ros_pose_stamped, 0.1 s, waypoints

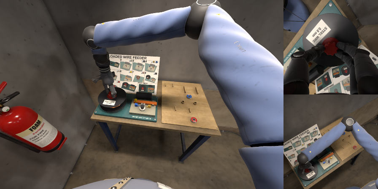R 617 295 112, 0 1 -100, 73 68 0, 33, tips 0 -29 177, 15 27 178, -15 25 178. Camera 137 12 614, 70 10 -71, 15 -99 0
pose: {position: {x: 0.6165, y: 0.2949, z: 0.1116}, orientation: {x: -0.400, y: -0.917, z: -0.002, w: 0.003}}
gripper: {position: 0.0329}
thumb: {thumb_x: 0.0000, thumb_y: -0.0292, thumb_z: 0.1770}
index: {index_x: 0.0152, index_y: 0.0273, index_z: 0.1780}
middle: {middle_x: -0.0152, middle_y: 0.0251, middle_z: 0.1781}

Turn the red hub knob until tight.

pose: {position: {x: 0.6170, y: 0.2942, z: 0.1133}, orientation: {x: -0.404, y: -0.915, z: -0.004, w: 0.003}}
gripper: {position: 0.0486}
thumb: {thumb_x: 0.0000, thumb_y: -0.0376, thumb_z: 0.1761}
index: {index_x: 0.0152, index_y: 0.0374, index_z: 0.1781}
middle: {middle_x: -0.0152, middle_y: 0.0358, middle_z: 0.1782}
